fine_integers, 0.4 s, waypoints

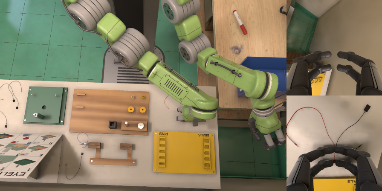R 420 282 -2, -5 0 -100, 0 100 0, 0, tips 18 -6 131, 18 7 132, -18 10 130, -18 -10 130. L 529 514 172, 56 39 -73, 71 23 66, 13, tips 18 14 131, 18 -14 131, -18 -14 131, -18 14 131. Base. Camera 595 89 976, -26 -1 -97, -3 100 0
41996,28188,-212,12,-30900,18,0,1842,-622,13099,1842,671,13154,-1842,984,13007,-1842,-1022,13010,52937,51388,17179,15046,22458,9941,1264,1842,1431,13072,1842,-1433,13060,-1842,-1431,13055,-1842,1430,13054,0,0,0

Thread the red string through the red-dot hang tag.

42025,28226,309,10,-30879,24,5,1842,-399,12816,1842,118,12741,-1842,236,12726,-1842,-367,12764,52938,51385,17190,15057,22466,9942,1260,1841,1369,13071,1842,-1357,13054,-1842,-1441,13049,-1842,1438,13047,0,5,2
